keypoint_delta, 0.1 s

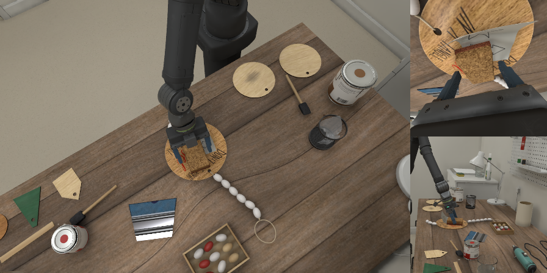R -71 777 250, 14 92 -37, 93 0 36, 88. Camera 811, -4 93 37, 100 5 0

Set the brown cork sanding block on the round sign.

R500500500537500514463500486
